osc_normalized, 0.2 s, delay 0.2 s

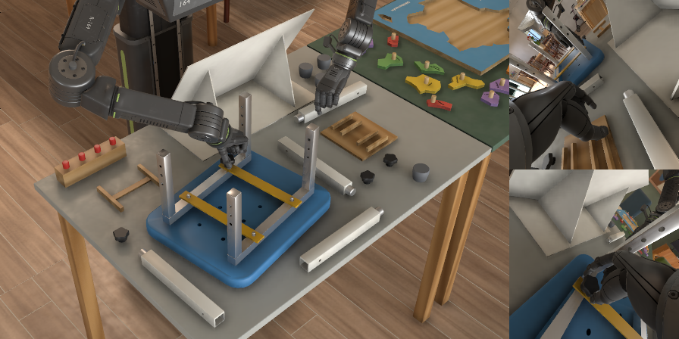R 410 -179 81, 0 0 -100, -26 96 0, 9, tips -2 25 104, 29 55 105, 5 38 59, -9 35 52, -18 34 47. L 414 158 70, 1 0 -100, -15 99 0, 23, tips 13 -15 105, 13 -64 105, 5 -36 62, -8 -34 55, -18 -33 50. Base. Camera 1412 -1036 1203, -55 52 -66, 68 73 1

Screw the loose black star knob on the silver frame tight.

[0.000, 0.000, 0.000, 0.000, 0.000, 0.000, 1.00, 0.009, 0.004, -0.012, -0.007, 0.000, 0.000, 0.000, 0.000, 0.000, 0.000, 0.000, 0.000, 0.000, 0.000, 0.000, 0.000, 0.000, 0.000, 0.000, 0.000, 0.000, 0.43, 0.000, 0.000, 0.000, 0.000, 0.000, 0.000, 0.000, 0.000, 0.000, 0.000, 0.000, 0.000, 0.000, 0.000, 0.000, 0.000, 0.000, 0.000]
